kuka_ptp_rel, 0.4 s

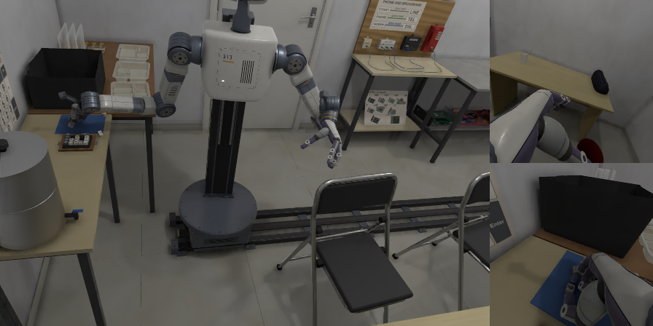R joints -20 11 69 105 -20 -89 109, 35 -714 24, 12 -47 -87, -97 -24 0, 9, tips 17 30 107, 17 65 108, 6 43 74, -10 40 66, -22 39 59. L joints -3 37 13 139 36 -67 77, 495 262 275, 52 -65 -56, -81 -58 -7, 96, tips 15 12 123, 21 -106 124, 4 -106 125, -13 -107 122, -28 -104 102. Torso joints 681. Base. Camera 1414 -153 955, -77 15 -62, 8 99 13

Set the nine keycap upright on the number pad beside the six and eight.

R: PTP_REL {A1 0.27, A2 0.12, A3 -0.06, A4 -0.65, A5 -0.43, A6 0.02, A7 0.51}
R: GRIP(9.6)
L: PTP_REL {A1 0.13, A2 -0.01, A3 -0.15, A4 -0.05, A5 -0.10, A6 -0.05, A7 0.04}
